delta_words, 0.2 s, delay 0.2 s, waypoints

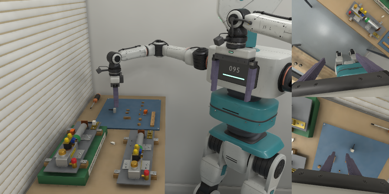R -167 578 1353, 0 100 -1, -9 1 100, 44. L 303 340 891, 0 100 0, -65 0 76, 128. Base. Camera 664, 0 37 93, 100 0 0

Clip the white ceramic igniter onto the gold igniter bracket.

R left 20 down 22 away 58 tipaway 1 cw 10 L left 1 near 1 B500500500
